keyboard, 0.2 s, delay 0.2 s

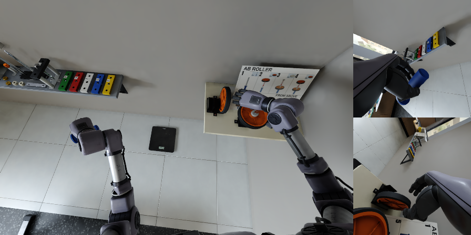R 332 640 340, 9 85 51, -95 -8 29, 44, tips 15 17 124, 23 76 126, 5 76 125, -13 77 122, -34 77 109. L -414 632 182, -44 89 -6, 48 18 -86, 26, tips 15 -26 125, 22 -67 125, 5 -67 125, -12 -43 56, -28 -40 51. Base. Camera 879, 0 93 37, 100 0 0

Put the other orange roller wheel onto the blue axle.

R> a15 f28 w7 i4 q4 l2 x1 L> x15
